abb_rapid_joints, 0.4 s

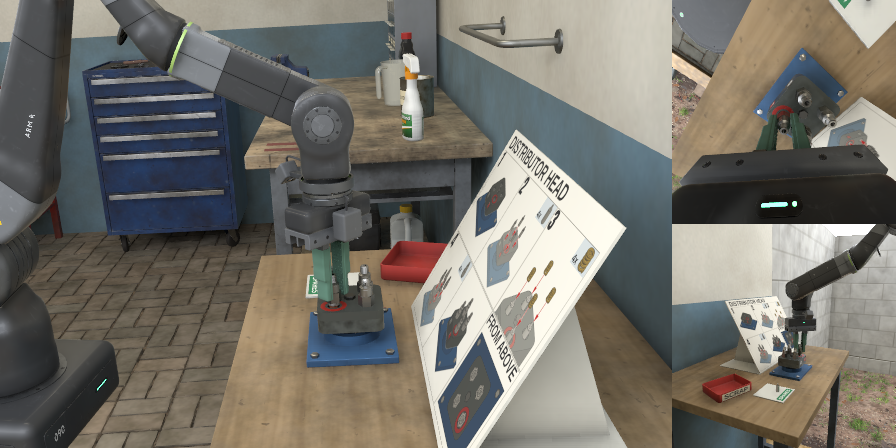R joints -10 32 85 0 63 -133, 551 16 88, 0 0 -100, 61 79 0, 18. Torso joints 399. Base. Camera 713 -873 475, -16 94 -31, 99 15 -5
MoveAbsJ [-9.6,32.1,84.8,-0.1,62.8,-133.0], vmax, fine, tool0;
g_MoveTo 18.0;
Set_torso [398.7];
Set_base [0.0,0.0,0.0];

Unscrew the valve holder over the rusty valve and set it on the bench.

MoveAbsJ [-9.5,30.4,83.0,-0.1,66.4,-129.3], vmax, fine, tool0;
g_MoveTo 0.0;
Set_base [0.1,-0.1,0.0];
